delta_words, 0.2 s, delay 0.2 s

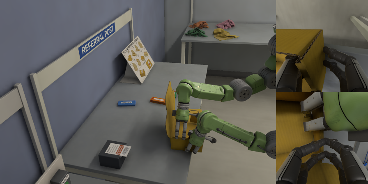R 171 873 1062, -12 93 -34, -19 -35 -91, 0, tips 19 2 141, 18 9 148, -18 10 148, -18 1 142. L 223 939 1043, -22 92 32, -32 24 -92, 5, tips 19 8 144, 18 -13 144, -18 -12 144, -18 9 144. Base. Camera 1763, -3 49 87, 100 6 0

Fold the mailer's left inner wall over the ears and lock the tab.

R right 3 down 25 away 2 tipaway 1 tipright 1 open 1t500496503i500486494m500486494r500502500 L down 2 tipaway 0 close 5t500497499i500512495m500509496r500491497 B500500500
